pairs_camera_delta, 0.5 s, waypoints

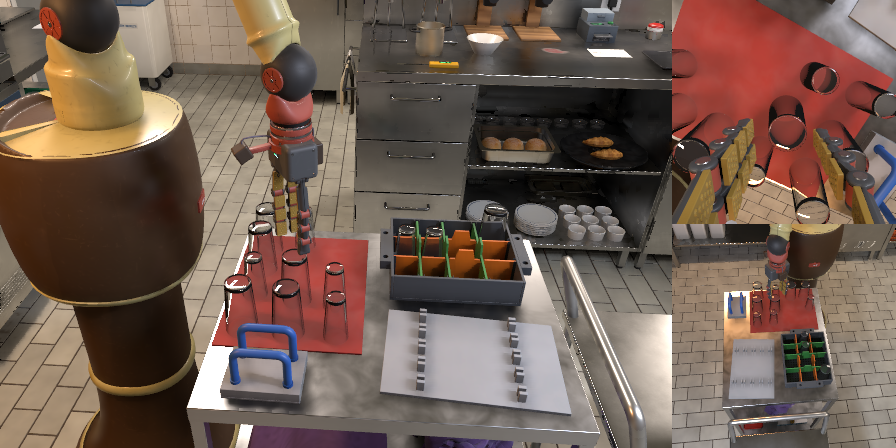R -69 15 996, 0 84 54, 43 49 -76, 57. Base. Camera 699, 0 -84 -54

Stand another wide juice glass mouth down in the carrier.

position x=+1 y=+33 z=+16 rotation rx=+0.1 ry=+0.0 rz=+0.1 | base forward=+0 left=+0 turn_left=+0.0
